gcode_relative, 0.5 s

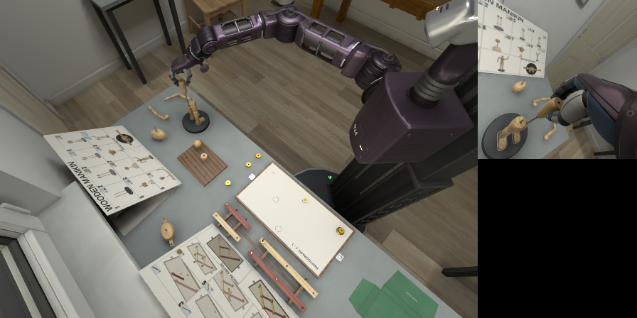R 685 -303 955, 14 2 -99, 99 -3 14, 20, tips 13 21 105, 20 54 105, 6 55 105, -8 35 48, -18 34 44. Base. Camera 480 363 1606, 0 -46 -89, -100 3 -2

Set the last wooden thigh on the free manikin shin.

G91 G1 X0.4 Y-0.2 Z-7.2 A0.0 B0.0 C0.0 S5.5
